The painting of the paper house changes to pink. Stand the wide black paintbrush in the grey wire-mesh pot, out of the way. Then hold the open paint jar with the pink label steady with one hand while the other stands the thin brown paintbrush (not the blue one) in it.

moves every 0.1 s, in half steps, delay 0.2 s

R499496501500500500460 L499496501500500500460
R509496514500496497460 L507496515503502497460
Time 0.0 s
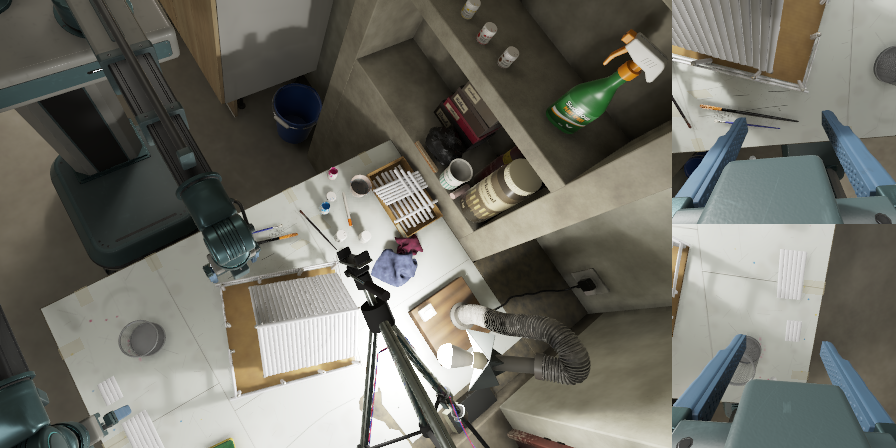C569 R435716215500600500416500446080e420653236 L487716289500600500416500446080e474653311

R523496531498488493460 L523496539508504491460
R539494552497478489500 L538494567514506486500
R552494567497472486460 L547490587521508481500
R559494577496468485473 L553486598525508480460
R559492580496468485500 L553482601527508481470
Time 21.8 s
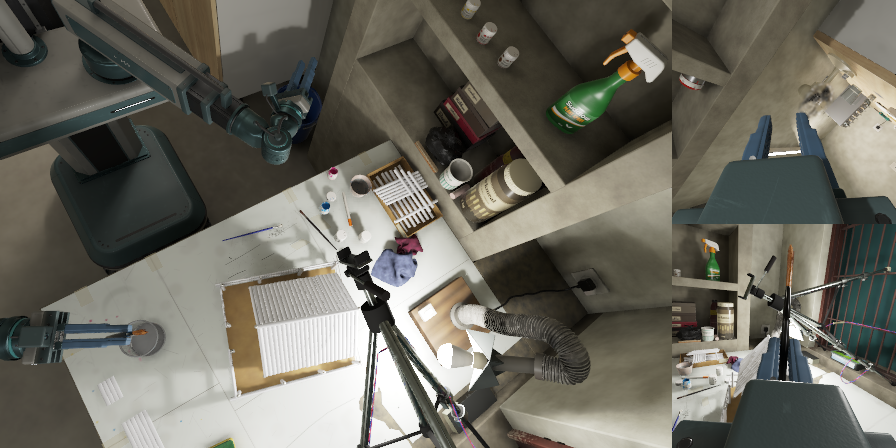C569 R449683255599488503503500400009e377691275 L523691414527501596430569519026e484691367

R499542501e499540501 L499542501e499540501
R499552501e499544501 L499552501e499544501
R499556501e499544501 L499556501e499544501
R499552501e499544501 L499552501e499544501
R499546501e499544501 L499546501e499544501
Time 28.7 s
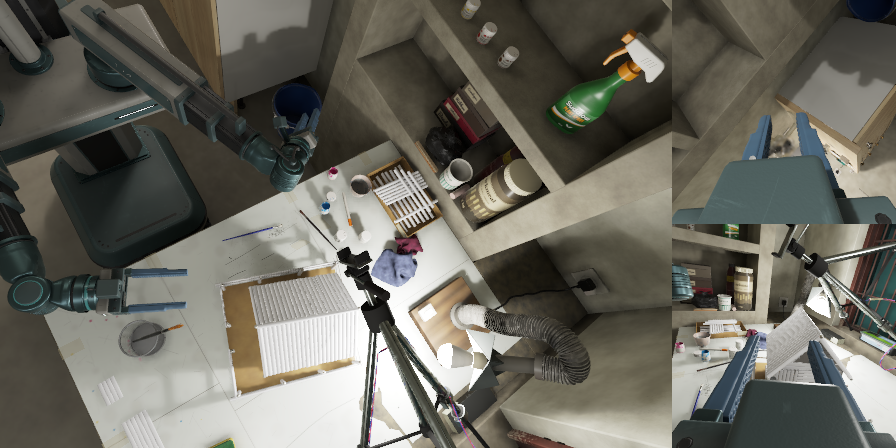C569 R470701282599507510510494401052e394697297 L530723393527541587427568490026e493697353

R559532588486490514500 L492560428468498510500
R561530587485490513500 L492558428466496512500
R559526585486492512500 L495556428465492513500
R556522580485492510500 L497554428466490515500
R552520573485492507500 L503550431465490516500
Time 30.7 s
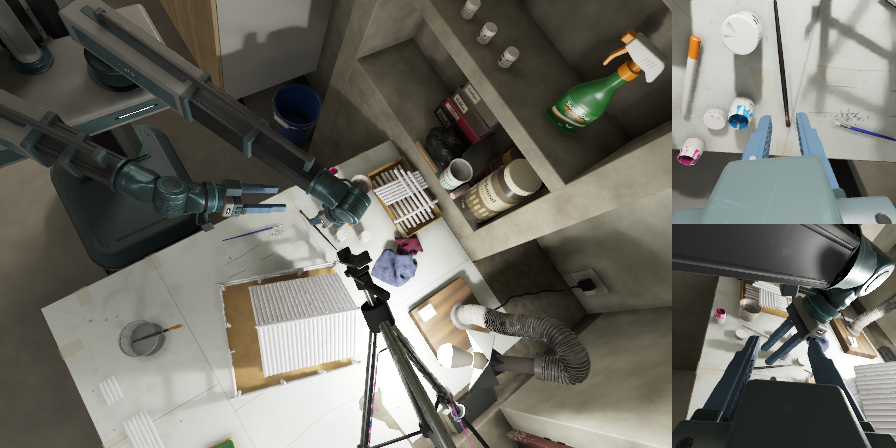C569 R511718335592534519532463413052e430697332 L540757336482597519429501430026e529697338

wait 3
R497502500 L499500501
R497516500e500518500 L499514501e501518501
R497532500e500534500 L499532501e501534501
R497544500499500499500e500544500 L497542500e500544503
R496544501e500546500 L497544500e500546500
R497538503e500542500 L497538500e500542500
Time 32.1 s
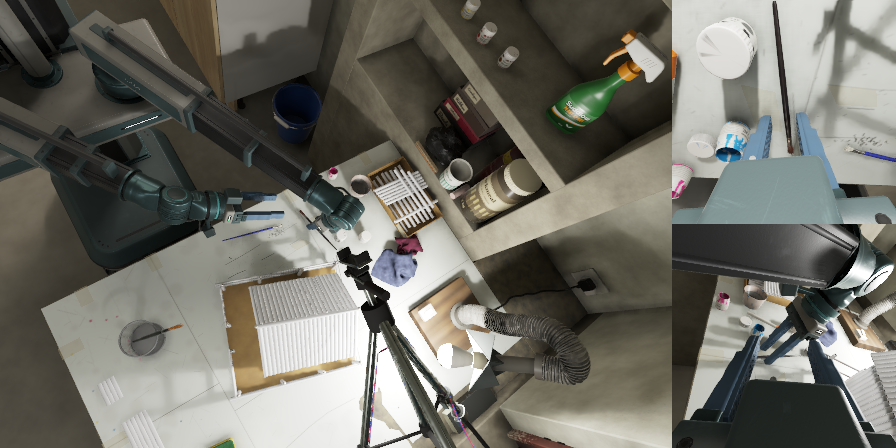C569 R511730335592533519532462413052e430709332 L540770336482597519429501430026e529709339

hold
L497496500500500500474
hold
hold
hold
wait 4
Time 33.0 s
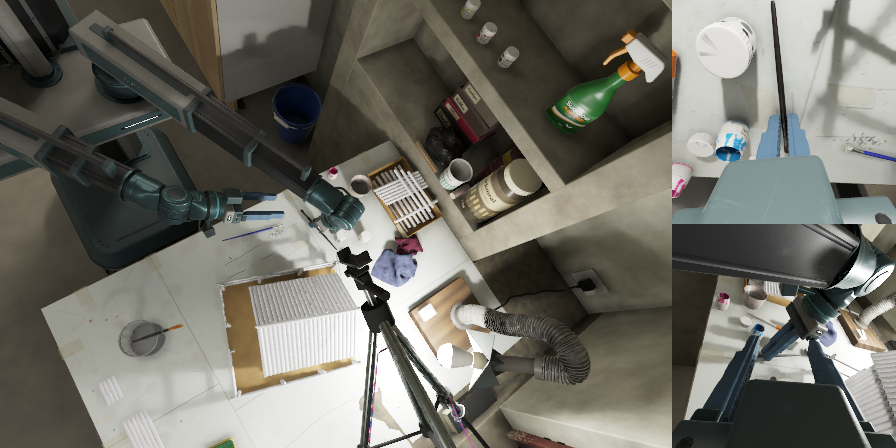C569 R511730335592534519532462413052e430709332 L539770336482597519429501430006e529709338

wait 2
R496494501 L499492501
R496482501e500484500 L499480501e501484501
R497464500e500468500 L499464501e501468501
R499450501e500458500 L497450500e501458499
R499444501e499456499 L497442500e503456497
R497446500e499456499 L497444500e503456497
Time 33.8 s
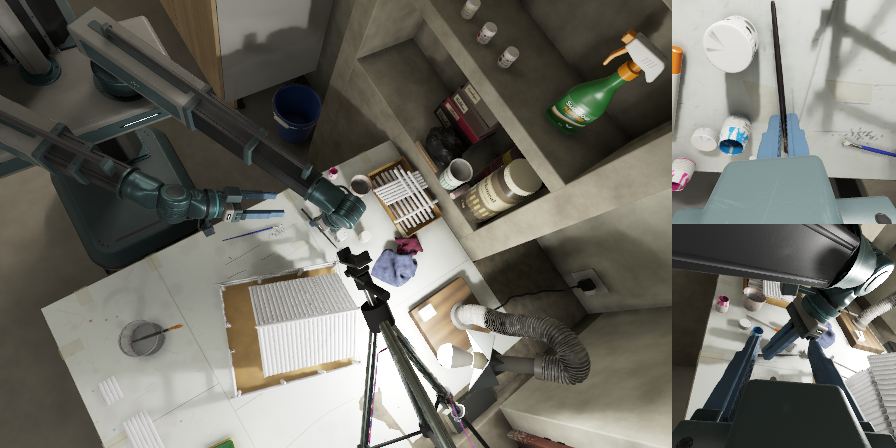C569 R511727335592534519532462413052e430705332 L540766336482597519429500430006e529705339

R497454500e500456500 L499452501e499456501
R496470501e501468501 L499466501e497468503
hold
R499498501 L497498500
hold
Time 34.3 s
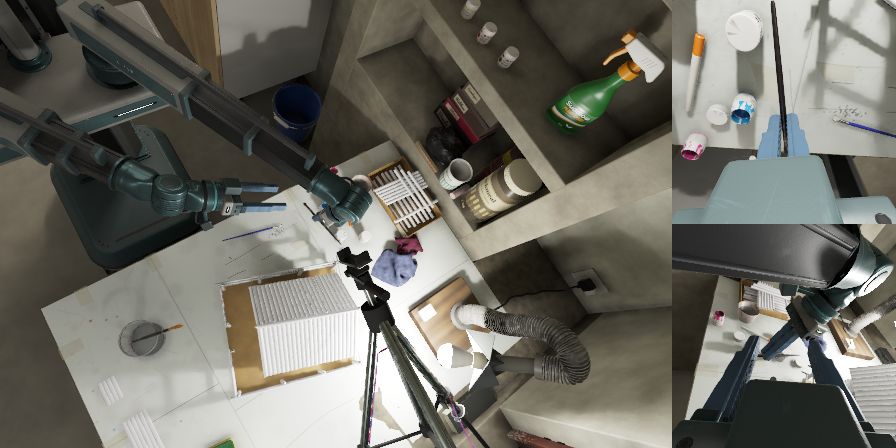C569 R511715335592534519532462413052e430694332 L540754336482597519429501430006e529694338

hold
hold
R499500504501500501500 L497498506490504502500
R503502508503500503500 L497502511482510502500
R506504514504502504500 L499502516473512502500
R507506518503502506500 L499500518469514501500
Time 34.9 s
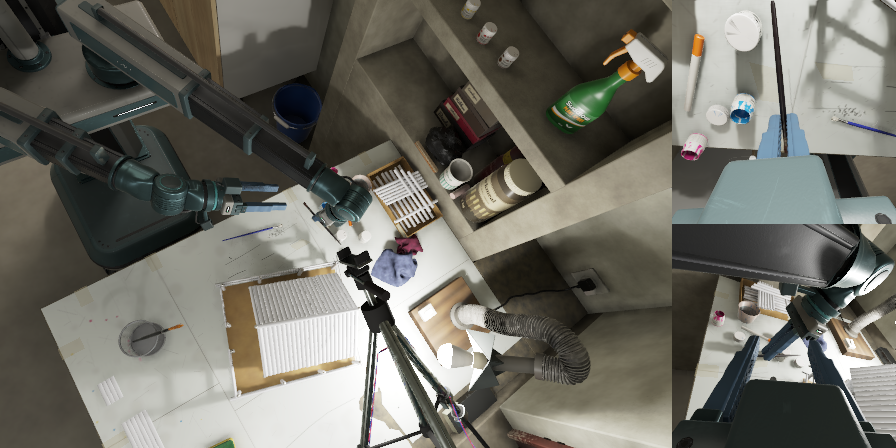C569 R512716335592534519532463413052e431694332 L540755337482597515427497432006e529694343

R507506521503502506500 L502498521466516501500
R509506520506504506500 L503494523465516499500
R510506521506504506500 L506490523465514496500
R512508522504504507500 L509486525465512494500
R512508522504504507500 L512482528466512492500
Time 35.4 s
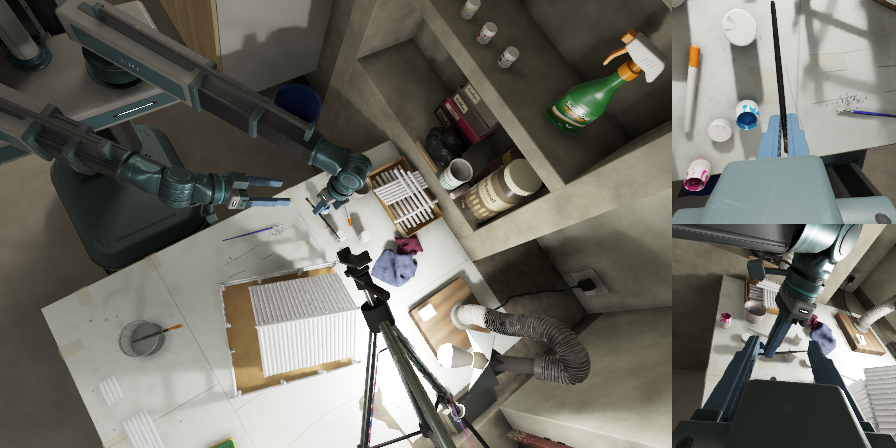C569 R514718340591538519532468411052e434694337 L541755342482598488419478446006e528694363

R512508525506504506500 L513478529464512491500
R513508527507506507500 L516474532466510489500
R516508527507506507500 L518470539466510486500
R519508529507508507500 L519466544466510486500
R520508531507508507500 L519462546466510486500
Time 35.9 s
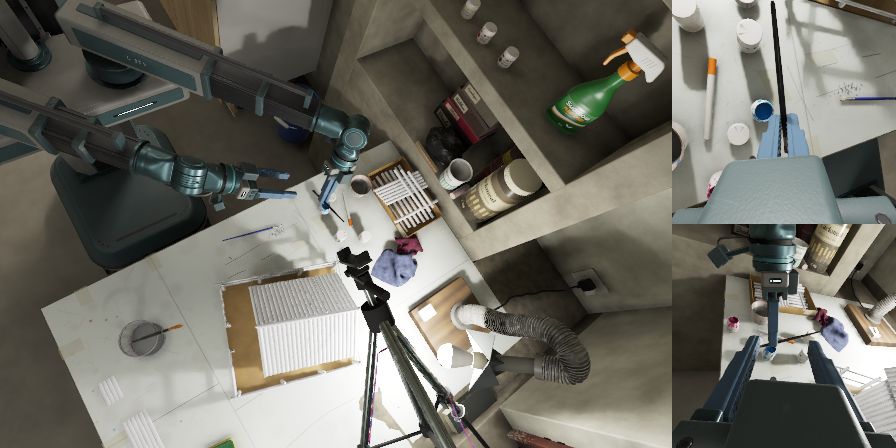C569 R519721347589543517529475408052e439694343 L545750350487590458411471464006e528694386

R523508534507508507500 L519458549466510486500
R526506534507510507500 L516456549467510485500
R530504538507512504500 L514452552467510485500
R533502540507512504500 L511448555467512488500
R535500539509512503500 L507444554467512488500
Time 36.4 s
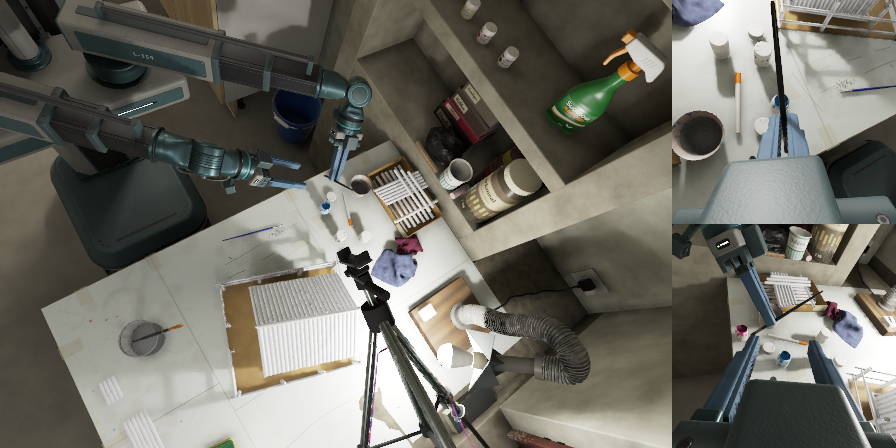C569 R526724356587547512523483404052e447694353 L550740364493574433405475482006e529694410

R536500538510512501500 L505440552466514489500
R537496539510512501500 L504438551466514489500
R539494540510512498500 L505436549466512486500
R536492538510512498500 L505434549466510486500
R533490538508510497500 L508432549466508486500
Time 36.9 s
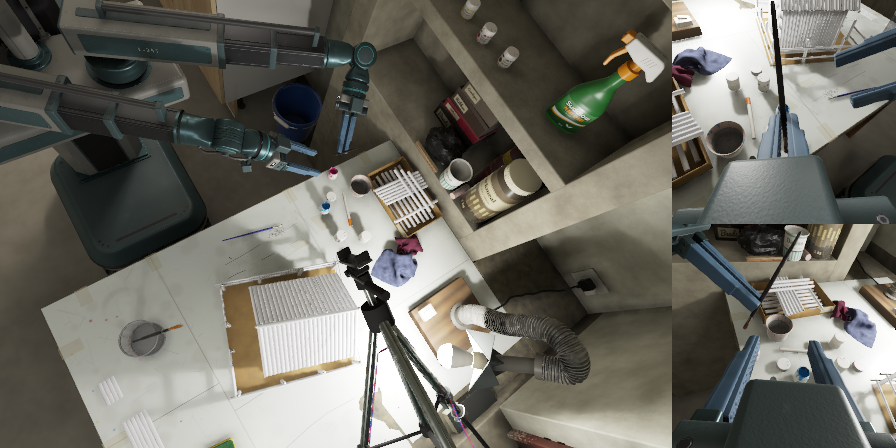C569 R536724367587548506512492401052e457694365 L553726378491551414401483501006e533694431

R530490532508508497500 L511438544469506486500
R524490526507508496500 L511444538474504486500
R517492520506506497500 L510456530480502489500
R512492514 L507468521486500492500
R506494506 L502480510
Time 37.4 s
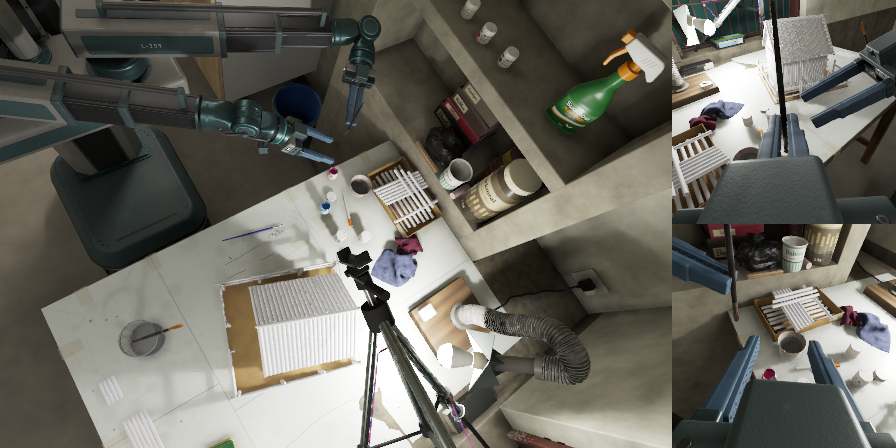C569 R545723376589546502503499400052e464694373 L556711390490527404400497509006e537694445

hold
L497496500500500500500
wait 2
R497504500e501508501 L499502499e503508500
R497516500e501520501 L499516499e503520500
R497530500e501534501 L499530499e503534500
